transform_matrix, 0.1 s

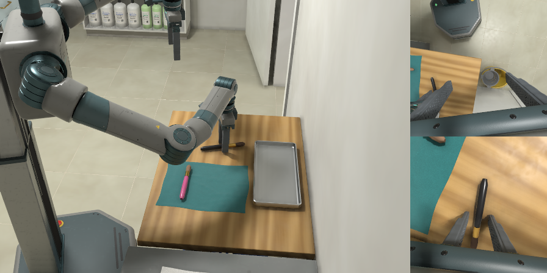R 661 -103 16, -1 0 -100, 1 100 0, 46. L 524 179 300, 0 0 -100, 0 100 0, 128. Camera 300 -1479 1128, 16 78 -60, 98 -21 0
right matrix: -1.000 0.013 -0.006 0.661 0.013 1.000 0.004 -0.103 0.006 0.004 -1.000 0.016; gripper: 0.046
left matrix: -1.000 0.000 -0.002 0.524 0.000 1.000 0.001 0.179 0.002 0.001 -1.000 0.300; gripper: 0.128

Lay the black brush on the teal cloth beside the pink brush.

right matrix: -1.000 0.013 -0.003 0.661 0.013 1.000 0.005 -0.103 0.003 0.005 -1.000 0.013
left matrix: -1.000 0.000 -0.001 0.524 0.000 1.000 0.001 0.179 0.001 0.001 -1.000 0.300
